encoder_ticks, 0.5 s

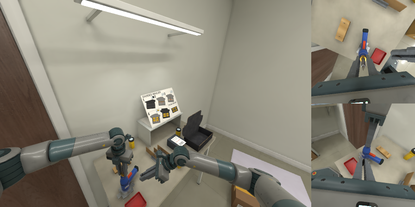R joints 38 46 -53 124 -116 56 -8, 529 -71 966, 26 69 -68, 94 -35 0, 7. L joints 83 20 -94 97 -98 84 48, 587 31 963, 0 0 -100, -50 -86 0, 24. Torso joints 804. Base. Camera 146 -28 1565, 88 -27 -39, -29 -96 0
2479,2571,1443,3459,732,2690,1959,7,2988,2272,974,3152,931,3002,2593,24,804,0,0,2048

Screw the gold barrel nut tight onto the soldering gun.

2478,2571,1443,3458,732,2690,1959,0,3012,2271,938,3152,953,2972,1798,14,805,0,0,2048
